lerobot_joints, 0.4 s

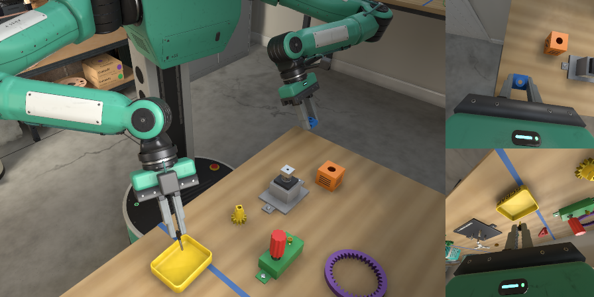R joints 83 65 -91 113 -124 70 -114, 624 -369 100, 50 -11 -86, 21 98 0, 9. L joints 73 36 -88 128 -135 99 99, 506 116 77, 49 10 -86, 18 -98 -1, 29. Torso joints 604. Base. Camera 1026 -559 630, -63 47 -62, 59 81 0
{"right_j1.pos": 83.0, "right_j2.pos": 65.2, "right_j3.pos": -91.3, "right_j4.pos": 112.7, "right_j5.pos": -123.9, "right_j6.pos": 69.9, "right_j7.pos": -113.7, "right_grip.pos": 8, "left_j1.pos": 73.0, "left_j2.pos": 35.8, "left_j3.pos": -87.5, "left_j4.pos": 128.2, "left_j5.pos": -135.4, "left_j6.pos": 98.5, "left_j7.pos": 99.0, "left_grip.pos": 26, "t1.pos": 604.4, "forward.pos": 0.0, "left.pos": 0.0, "turn_left.pos": 0.0}

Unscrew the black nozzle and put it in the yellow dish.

{"right_j1.pos": 81.0, "right_j2.pos": 65.2, "right_j3.pos": -91.8, "right_j4.pos": 112.2, "right_j5.pos": -125.9, "right_j6.pos": 67.9, "right_j7.pos": -112.4, "right_grip.pos": 5, "left_j1.pos": 73.0, "left_j2.pos": 35.8, "left_j3.pos": -87.5, "left_j4.pos": 128.2, "left_j5.pos": -135.5, "left_j6.pos": 98.6, "left_j7.pos": 99.1, "left_grip.pos": 18, "t1.pos": 604.5, "forward.pos": 0.0, "left.pos": 0.0, "turn_left.pos": 0.0}
